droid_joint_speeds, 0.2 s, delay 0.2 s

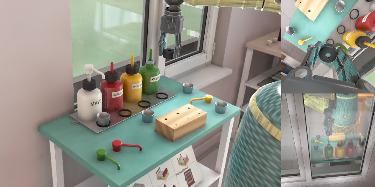R joints 123 38 67 93 -65 -88 -75, 777 -177 229, 0 0 -100, 83 56 0, 48. Torso joints 451. Camera -298 719 751, 72 -51 -46, -56 -83 5

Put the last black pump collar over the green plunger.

[-0.16, -0.27, 0.06, -0.53, -0.02, -0.06, -0.69, 0.62, 0.001]
